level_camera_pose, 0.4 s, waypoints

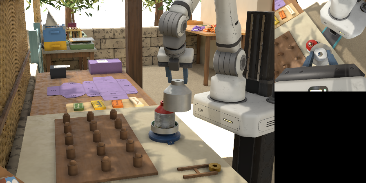R 138 276 1134, 14 87 47, 96 0 -28, 44. Camera 511, 0 27 96, 100 1 0
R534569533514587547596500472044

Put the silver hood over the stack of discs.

R526562551514587547596500472033
